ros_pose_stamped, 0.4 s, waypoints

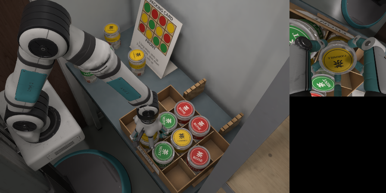R 381 -198 145, 1 0 -100, 46 89 0, 83, tips 0 -49 146, 47 -15 147, 29 41 147, -29 41 146, -47 -16 146. Base. Camera 121 -552 1155, 30 43 -85, 80 -60 -2
pose: {position: {x: 0.3806, y: -0.1980, z: 0.1448}, orientation: {x: 0.237, y: 0.971, z: 0.001, w: 0.005}}
gripper: {position: 0.0835}
thumb: {thumb_x: 0.0000, thumb_y: -0.0492, thumb_z: 0.1463}
index: {index_x: 0.0469, index_y: -0.0155, index_z: 0.1466}
middle: {middle_x: 0.0292, middle_y: 0.0405, middle_z: 0.1466}
ring: {ring_x: -0.0294, ring_y: 0.0405, ring_z: 0.1461}
little: {little_x: -0.0471, little_y: -0.0157, little_z: 0.1462}
base: {forward: 0.0000, left: 0.0000, turn_left: 0.000}

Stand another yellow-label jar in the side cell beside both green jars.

pose: {position: {x: 0.3774, y: -0.1956, z: 0.1528}, orientation: {x: 0.234, y: 0.972, z: 0.001, w: 0.001}}
gripper: {position: 0.0880}
thumb: {thumb_x: 0.0000, thumb_y: -0.0521, thumb_z: 0.1464}
index: {index_x: 0.0499, index_y: -0.0167, index_z: 0.1468}
middle: {middle_x: 0.0311, middle_y: 0.0431, middle_z: 0.1468}
ring: {ring_x: -0.0307, ring_y: 0.0436, ring_z: 0.1461}
little: {little_x: -0.0501, little_y: -0.0167, little_z: 0.1462}
base: {forward: 0.0001, left: 0.0002, turn_left: 0.000}
